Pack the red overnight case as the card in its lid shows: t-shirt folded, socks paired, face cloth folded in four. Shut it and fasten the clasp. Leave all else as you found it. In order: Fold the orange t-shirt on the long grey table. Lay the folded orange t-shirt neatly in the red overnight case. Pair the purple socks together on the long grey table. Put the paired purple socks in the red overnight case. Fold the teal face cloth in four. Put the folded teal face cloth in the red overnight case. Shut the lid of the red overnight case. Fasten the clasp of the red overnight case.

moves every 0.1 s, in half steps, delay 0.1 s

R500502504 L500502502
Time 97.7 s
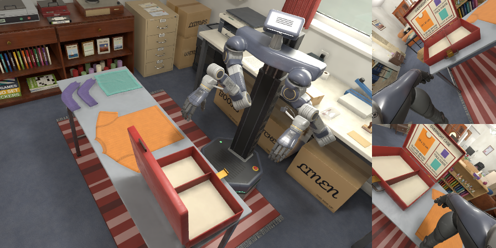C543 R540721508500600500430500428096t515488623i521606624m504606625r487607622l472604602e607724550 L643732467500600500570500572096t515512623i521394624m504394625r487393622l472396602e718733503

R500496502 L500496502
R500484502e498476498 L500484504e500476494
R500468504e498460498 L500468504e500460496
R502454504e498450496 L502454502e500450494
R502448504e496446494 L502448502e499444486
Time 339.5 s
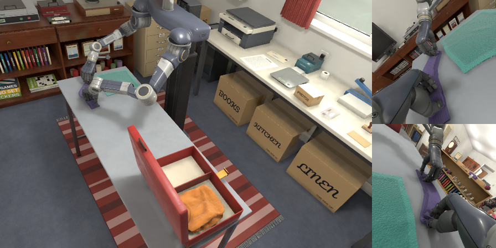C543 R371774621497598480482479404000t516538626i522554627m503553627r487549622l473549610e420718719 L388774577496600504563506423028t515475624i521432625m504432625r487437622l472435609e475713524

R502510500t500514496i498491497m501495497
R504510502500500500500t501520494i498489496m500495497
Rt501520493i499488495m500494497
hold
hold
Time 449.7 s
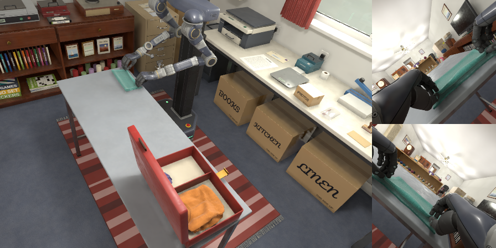C543 R424773673462582457445443439001t516543621i521559625m504558624r488555621l472558609e507731767 L451773631446582481577557529000t516457622i521442625m504444624r488447621l472446609e569733675

R506500504502500498500t499487503i500505501m500506501r500509500l501508500 L506500502500500496500t499510502i500497500m500494501r500492500
R508500505504500496500t499485503i500507501m500507501r500509500l500508500 L508500505502500494500t499514502i500492500m500492501r500489500l500492500
R510500507506500494500t499490502i500505501m500504501r500505500l500505500 L510498507503500492500t499509501i500494500m500496500r500495500l500493500
R512500507509500493500t500494500i500504500m500504500r500504500l500504500 L511498509503500490500t500507500i500494500m500495500r500494500l500492500
R513500509509500491500r500503500l500503500 L513498509505500488500t500503500l500494500e474484556
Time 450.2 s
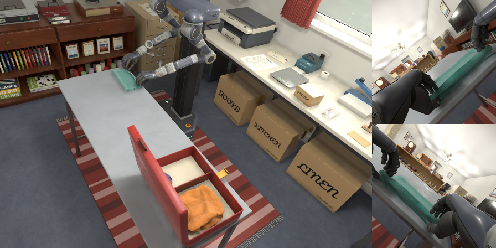C543 R426772674465586462443448436022t515528625i521566625m504565626r488566621l472567609e514729762 L453772632452586482580551530020t515471624i521435625m504436625r487436621l472434609e566730684

R513496509511500491500t500498500i500502500r500503500l500503500e544480451 L513498509505500488500t500503500i500497500m500496500r500496500l500495500e472482556
R513496509509500491500m500501500e540478453 L513496511505500488500e477482546
R510498507504500494500m500501500 L510498507i500499500e493490520
Le506500494
Le511504485
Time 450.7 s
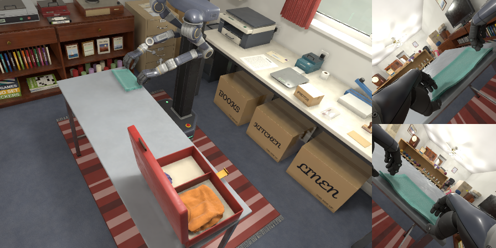C543 R429771676471590467440456433027t515526625i521567625m504568625r488568621l472570609e521725753 L456771634459590485584544531026t515474624i521432625m504432625r487432621l472430609e562728692

Re498500506
Re491502513
R500502502502500498500t500499500i500501500m500501500r500501500l500501500e493502514 L500502502500500498500t500502500i500499500m500499500r500499500l500499500
R504494502504498496500 L502494504502500494500
R508486503506500494500i500501500 L506486504503500490500t500501500
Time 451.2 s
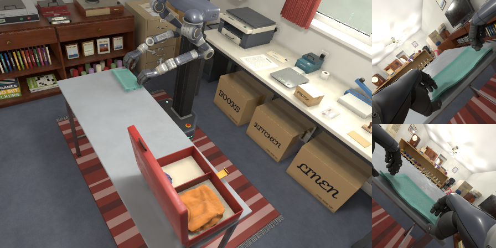C543 R429770677472591468440458432028t515525625i521568625m504569625r488569622l472571609e520726756 L456770634460591485585542532028t515475624i521432625m504431625r487431621l472429609e562728692

R506490502506500494500 L506490502503500492500e493498510
R502498502 Le511506487
R500502500500500500500 Le515506481
Re495502514
Re488504521
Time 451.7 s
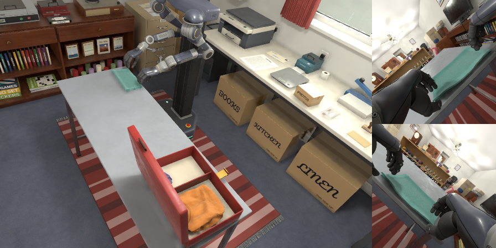C543 R430769677474592471439461431029t515525625i521568625m504569625r488569622l472571609e521725753 L457769635463592487586539532029t515475624i521431625m504431625r487431621l472429609e563728691

R500500502t500498500i500502500m500502500r500502500l501502500e489504519 L500500500t500502500i500498500m500499500r500498500l500498500
R496486500504500496500e494506494 L498486496502500496500
R490470499509500493500t500497500i500502500m500502500r500502500l500502500e494516471 L495470492503500490500t500503500i500497500m500497500r500497500l500497500
R478462496509500491500i500502500m500502500r500502500l500502500e478530466 L489462483505500486500
R471458492509500491500t500498500i500502500m500502500r500502500l500502500e459544461 L482458475505502486500t500503500i500497500m500497500r500497500l500497500e448546470
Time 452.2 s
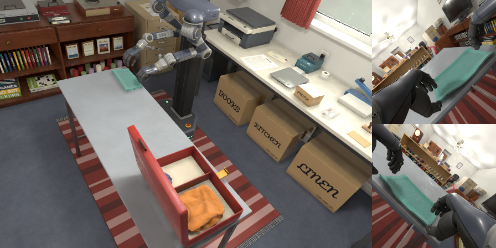C543 R428763677478594475437467429034t515522625i521571626m504571625r487572622l472573609e518730751 L456763633469594489588533533034t515478624i521428625m504428625r487428621l472426609e556731692

R463458489511500491500t500498500i500502500m500502500r500502500l500503500 L476460468505502488500i500498500r500498500e446558442
R459462489511500491500t501498500i500502500m500502500r500502500 L474464466505500488500t500503500i500498500m500498500r500498500l500498500
R459470489509500493500t501498500i500502500m500502500r500502500l500502500 L474470466505500488500
R465478491506500494500 L478476470503500490500
R480488497504500496500t500499500 L489488483502500494500
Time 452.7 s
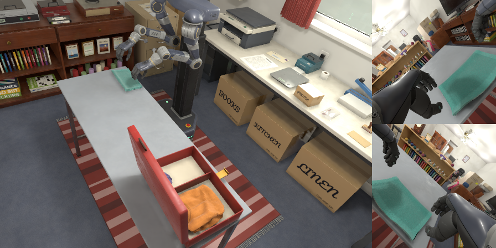C543 R417753674485598484435478427039t515520625i521574626m504574625r487575622l472576609e497744742 L449754624480598492592522534040t515481624i521426625m504426625r487426622l472424609e541745673

L498496496
R502502502 L502500502
hold
hold
hold
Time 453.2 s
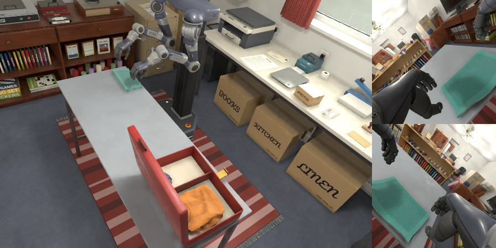C543 R416753674486598484435479427040t515520625i521574626m504574625r487575622l473577609e495745742 L449753623481598493592521534040t515481624i521426625m504426625r487425622l472424609e540746671

hold
hold
hold
R500502496500496500500 L505500492
R501502492502492498500 L505496484500504500500i500499500m500499500r500499500l500499500
R501500488502490498500 L505496480
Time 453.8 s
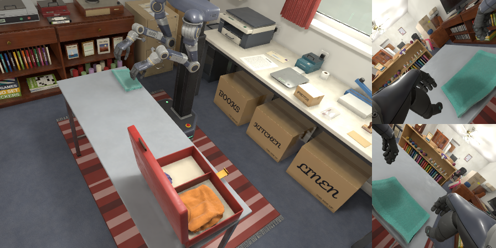C543 R416753673487598485437480425040t515520625i521574626m504574625r487575622l473577609e492746742 L449752622480598493592521533040t515481624i521426625m504426625r487425622l472424609e539747670

R499500488502490500500 L506496478500504500500
R499500486502490500500 L506494476500506500500
R501500484502488498500m500499500r500499500l500499500 L508492475500508500500t500501500r500499500l500499500
R501500480500486498500 L508492471500508500500
R502500478502484498500t500501500i500499500 L509492467500508500500i500499500m500499500
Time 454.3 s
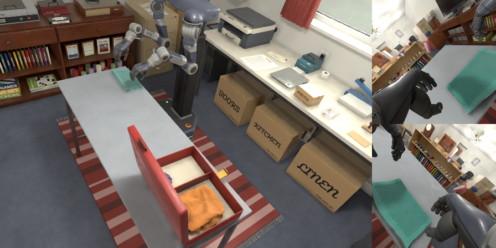C543 R416752668489598485445482418039t515520625i521574626m504574625r487574622l472576609e483748742 L451750614480598495594520527041t514481624i521425625m504425625r487424622l472422609e535748663

R504500476502482498500 L511492463498510500500
R506500472502480498500r500499500 L511490461498510500500t501501500i500498500m500498500r500499500l501499500
R508500471504478498500 L511492459500512500500i500499500
R510500469504476498500 L513492457500512500500
R514502467506472498500 L513494455500512500500t500501500
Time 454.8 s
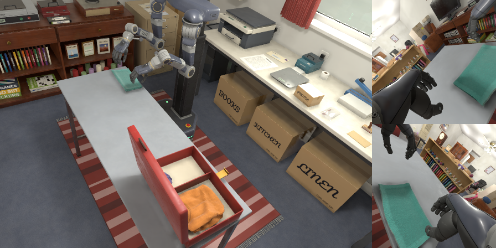C543 R417752660494599487463486408038t515520625i521573626m504573625r487573622l472576609e468750741 L454747603480598496596520517044t515482624i521423625m504423625r487423622l473421609e530750652

R519504463508470499500 L513494455500514500500
R523504462508468499500 L513494457500516500500
R525506458510466499500 L513494457500516500500
R527508456510466499500 L513494457500514500500
R527510454510466499500 L513494459500514502500
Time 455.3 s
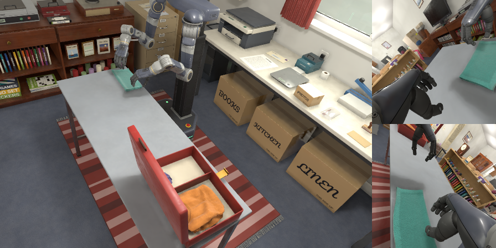C543 R424753649498600495493495400038t515521625i521573626m504573625r487573622l472576609e449747736 L457745591480598499598520503045t515483624i521423625m504423625r487423622l473421609e527749638

R529510454508466499500 L513496461500516502500
R531512454508466499500 L515498463500516500500
R531512456510468499500e441470462 L514500467500514500500
R531512456510468501500e447468458 L516502467500514500500
R533516456508470503500e461472455 L516502467500512500500
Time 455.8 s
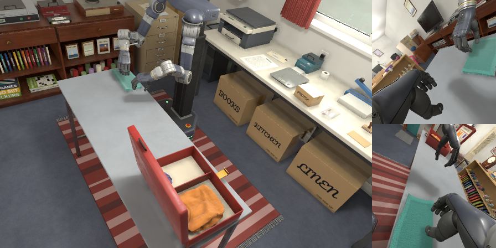C543 R432756636498600505524505403038t515521625i521573626m504573625r487573622l472576609e433740726 L461745581479598503597521489045t515483624i521423625m504423625r487423622l473421609e526746627

R537518459506472502500e471474454 L516500469500512500500
R537518463506476502500 L516500473500510500500
R531520466506478502500 L514500477498510500500
R524520474504480502500 L509500485498508500500
R519520481504482502500 L507502492500506500500
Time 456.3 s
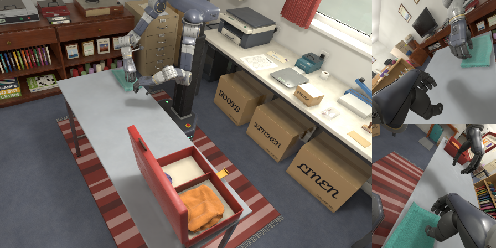C543 R440761626494599511546512412038t515521625i521573626m504573625r487573622l472576609e428734715 L464745573479598504596521480045t515483624i521423625m504423625r487423622l473421609e526743620

R513520487504486502500 L504502498500506500500
R509520491502490502500
R506520494500492500500
R504520496500494500500
R504522498502496502500 L500500502
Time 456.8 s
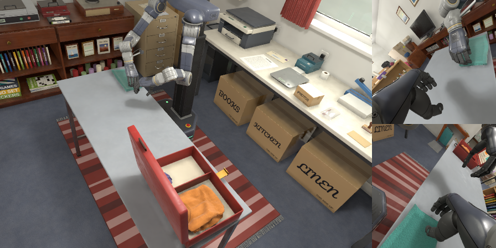C543 R443766623492599513554515417038t515521625i521573626m504573625r487573622l472576609e428733711 L465745573479598505595521477045t515483624i521423625m504423625r487423622l473421609e526742618

R504520498502496502500
R502512500
hold
hold
hold
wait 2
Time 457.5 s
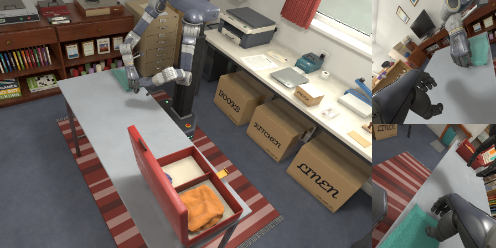C543 R443769623491599513556516419038t515521625i521573626m504573625r487573622l472576609e429733710 L465745572479598505595521477045t515483624i521423625m504423625r487423622l473421609e526742618

R500500504 L500500504
hold
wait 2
R500504504
R500508504498500498500
R500514506496500498500
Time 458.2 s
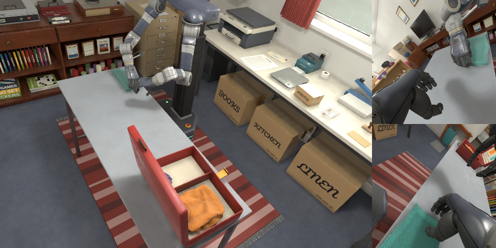C543 R443769623491599513556516419038t515521625i521573626m504573625r487573622l472576609e429733711 L465745573479598505595521477045t515483624i521423625m504423625r487423622l473421609e526742618

R499518508496500498500
R500520506
R500520504498500500500
R500516502
R500510502
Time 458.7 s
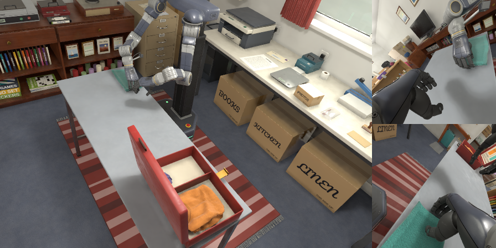C543 R443774624492599511556513418038t515521625i521573626m504573625r487573622l472576609e430735714 L465745573479598505595521477045t515483624i521423625m504423625r487423622l473421609e526742618

R500506502
hold
hold
R498506504t500503500i500499500m500499500r500494500l500494500
R498506506502500500500t500508499i500497500m500498500
R497506508504500502500t500512498i500494499m500496499l500495500
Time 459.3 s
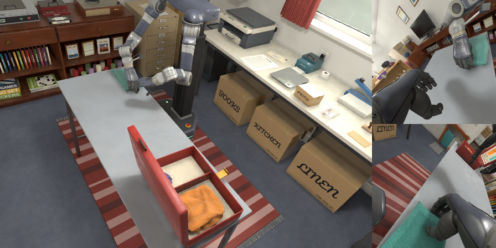C543 R443774624493599511556513418035t515523625i521572625m504573625r487569622l472571609e431735714 L465745573479598505595521477045t515483624i521423625m504423625r487423622l473421609e526742618

R495506508t501515497i499491499m500495499r500497500l500497500
Rt501512497i500492499m500495499r500497500l500497500
R498504506502500502500t501509498i500494499m500496499r500497500l500496500
R497502508t500506498i500495499m500496499r500496500l500496500
R498502506502500502500m500497500
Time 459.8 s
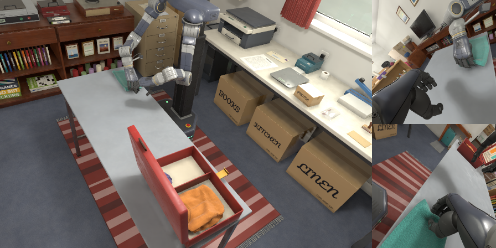C543 R442775625491599513556515418012t516537622i521563624m504566624r488564622l472566609e430735714 L465745573479598505595521477045t515483624i521423625m504423625r487423622l473421609e526742618

R500502506t500504499i500496499m500497500r500497500l500497500
R500502506502500500500
R498502506502500500500t501504500i500496500m500498500r500498500l500498500
R498500504502500502500m500498500r500498500l500498500
R498500506502500502500t501504499m500498500
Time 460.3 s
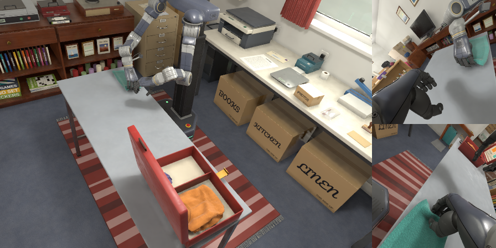C543 R441775626490598514556517419008t515539622i521561625m504563624r488561622l472563609e430735714 L465744573479598505595521477045t515483624i521423625m504423625r487423622l473421609e526742618

R498502506t501506499i500495499m500497500r500497500l500497500
R498502506502500500500t501506498m500497499
Ri499495498
R500502506t501506498i499494498m500497499r500498500l501498500
R498502506
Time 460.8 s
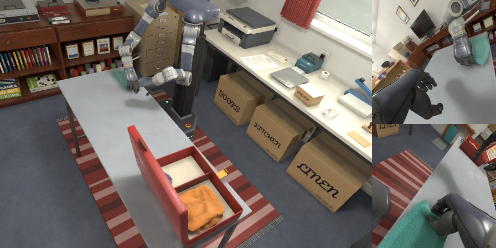C543 R441774627490598516556519419005t515540622i521560624m504561624r487558622l472559609e430735714 L465745573479598505595521477045t515483624i521423625m504423625r487423622l473421609e526742618

R498502504500500502500
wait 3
Rt501507498
hold
Rm500498500r500499500
hold
Ri500494499
R500498504498500498500m500497499l500499500
R498496506494500496500r500499500
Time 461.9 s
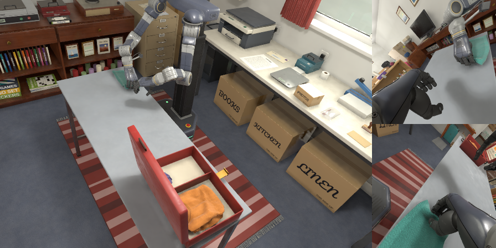C543 R441774627489598516555519419005t515540622i521559625m504560625r487556622l473558609e430735714 L465745573479598505595521477045t515483624i521423625m504423625r487423622l473421609e526742618

R497494508492500495500t501508497i500493498
R495490510492500495500r500498500l500499500 L502500504
R495488512492500495500
R495486512490500493500
R491484513489500491500
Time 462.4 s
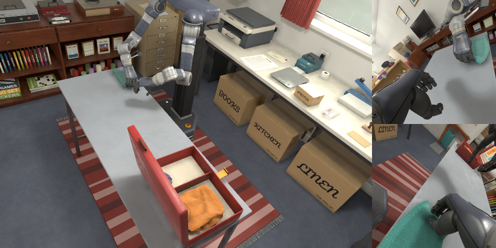C543 R440772629494599509556511418004t516540622i521559625m504559624r487555622l473557609e431737719 L465744573479598505595521477045t515483624i521423625m504423625r487423622l473421609e526742619

R491482517487500491500
R489478519487500491500
R488476521487500491500
R486474525488502493500
R486472529490502493500
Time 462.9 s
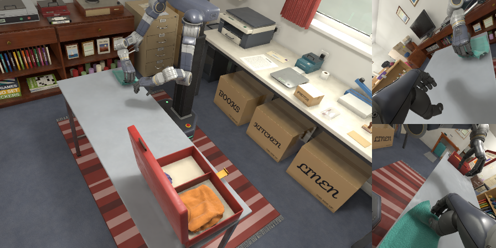C543 R437765633502600496556496417003t516540622i521559625m504559624r487554622l473557609e434741726 L465744573479598505595521477045t515483624i521423625m504423625r487423622l473421609e526742619

R484472529490502493500
R486474529489502491500
R484476529488500493500
R486478529490500493500
R486480525492502493500
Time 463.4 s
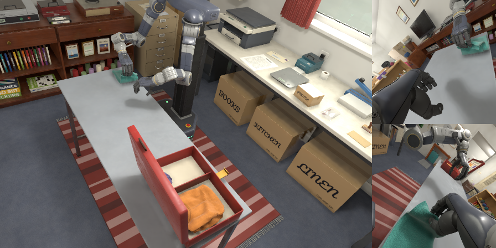C543 R433757640509599486554484418003t516541622i521558625m504559624r487554622l473557609e438743732 L465744573479598505595521477045t515483624i521423625m504423625r487423622l473421609e526742619

R486484523492502495500
R488486521492500495500e499500514
R491488519494500496500e497500512
R493490516496500496500e497500508
R495494514496500498500
